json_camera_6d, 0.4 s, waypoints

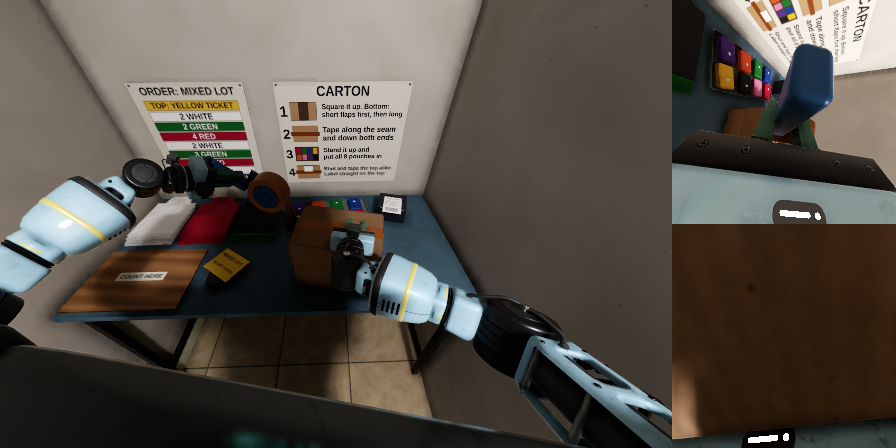R 64 -2 677, 20 -50 84, -98 -13 15, 30. L -281 -130 640, 67 -16 73, 55 -55 -62, 22. Base. Head 9 41. Camera 650, 0 -75 -66
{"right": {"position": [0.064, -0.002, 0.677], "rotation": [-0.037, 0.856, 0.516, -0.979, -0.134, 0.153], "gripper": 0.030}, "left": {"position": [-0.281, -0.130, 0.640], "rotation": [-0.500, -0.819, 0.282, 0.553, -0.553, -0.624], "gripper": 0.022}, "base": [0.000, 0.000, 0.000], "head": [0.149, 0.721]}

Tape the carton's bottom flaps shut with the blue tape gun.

{"right": {"position": [0.065, 0.005, 0.683], "rotation": [-0.037, 0.865, 0.500, -0.979, -0.132, 0.156], "gripper": 0.030}, "left": {"position": [-0.269, -0.118, 0.649], "rotation": [-0.524, -0.795, 0.305, 0.510, -0.581, -0.634], "gripper": 0.000}, "base": [0.000, 0.000, 0.000], "head": [0.152, 0.723]}
